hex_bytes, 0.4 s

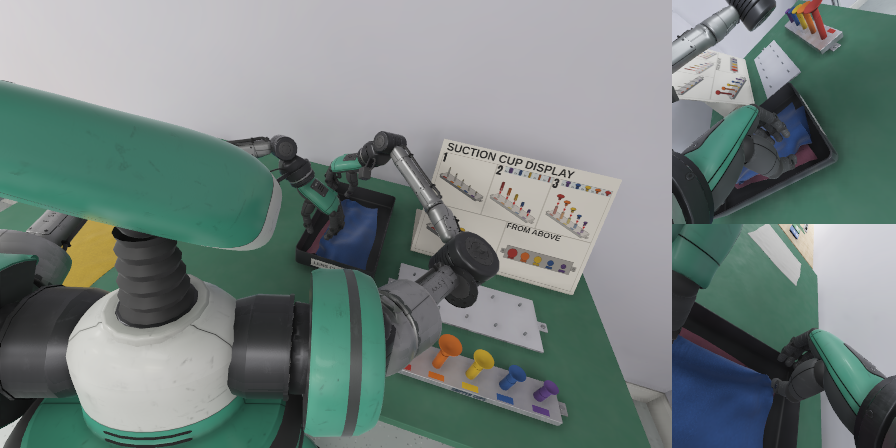R 75 546 752, 4 99 14, -90 -3 43, 29, tips 15 25 124, 21 69 125, 4 69 125, -13 69 122, -28 71 109. L 22 545 575, 0 100 1, -96 0 29, 29, tips 15 -25 124, 21 -69 125, 4 -69 125, -12 -69 122, -28 -71 110. Base. Camera 619, 8 67 74, 99 -11 0

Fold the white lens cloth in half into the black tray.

80D8A66E081A7FC7FA9588007F380080080D80080080D80080080D80080080D8007FF8BD6E180080080094380080D8008007F38008007F38008007F38008007F3800800800800
